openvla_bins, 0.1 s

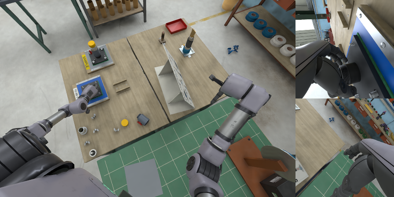R 367 -15 656, -4 48 88, 80 -51 32, 96, tips 15 -12 123, 26 105 124, 5 106 125, -16 106 122, -40 102 103. L -421 -68 951, -51 -35 78, -77 59 -23, 62, tips 15 -8 124, 24 -85 126, 5 -85 126, -11 -40 65, -27 -37 59. Base. Camera 924, 0 -36 -93

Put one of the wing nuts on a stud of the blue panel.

128 128 128 128 128 128 255 128 128 128 128 128 128 128 128 128 128 128 128 128 128 128 128 128 127 128 128 128 164 128 127 128 128 128 128 128 128 128 128 128 128 128 128 128 128 128 128
